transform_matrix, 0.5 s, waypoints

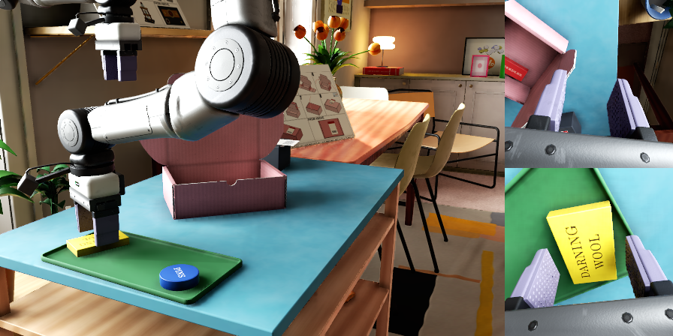R 19 -23 33, 0 0 -100, 65 76 0, 70. L 276 47 277, 0 0 -100, 53 85 0, 45. Base. Camera -698 -441 341, 95 20 -25, 20 -98 0
right matrix: -0.764 0.645 0.000 0.019 0.645 0.764 -0.002 -0.023 -0.001 -0.002 -1.000 0.033; gripper: 0.070
left matrix: -0.851 0.525 -0.003 0.276 0.525 0.851 0.002 0.047 0.004 0.001 -1.000 0.277; gripper: 0.045
base: 0.000 0.000 0.000

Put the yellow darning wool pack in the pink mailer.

right matrix: -0.758 0.652 0.000 0.019 0.652 0.758 0.000 -0.023 0.000 0.000 -1.000 0.022; gripper: 0.067
left matrix: -0.851 0.525 -0.003 0.276 0.525 0.851 0.002 0.047 0.004 0.000 -1.000 0.277
